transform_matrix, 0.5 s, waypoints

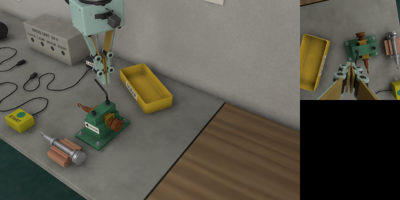R 581 586 955, 0 0 -100, -35 -94 0, 0. Camera 1135 33 1482, -45 64 -62, 82 58 1
matrix: 0.938 -0.346 0.003 0.581 -0.346 -0.938 0.000 0.586 0.003 -0.001 -1.000 0.955; gripper: 0.000

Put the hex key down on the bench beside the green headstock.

matrix: 0.938 -0.346 0.000 0.595 -0.346 -0.938 -0.001 0.561 0.001 0.001 -1.000 0.959; gripper: 0.024
